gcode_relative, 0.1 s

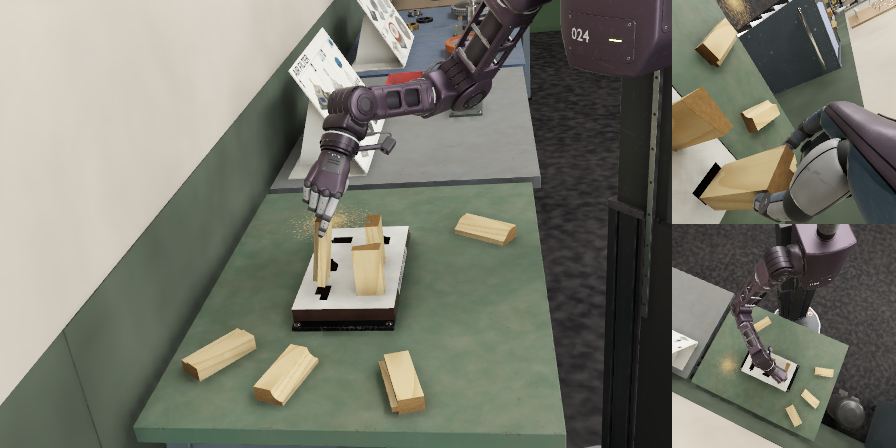R 442 -277 1005, 30 -17 -94, 65 76 7, 26, tips 13 12 104, 13 65 105, 6 37 53, -8 36 47, -19 35 42. Base. Camera 969 761 1565, -42 -80 -44, -85 51 -12

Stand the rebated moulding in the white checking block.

G91 G1 X1.4 Y0.5 Z-3.1 A0.0 B0.0 C0.0 S11.3
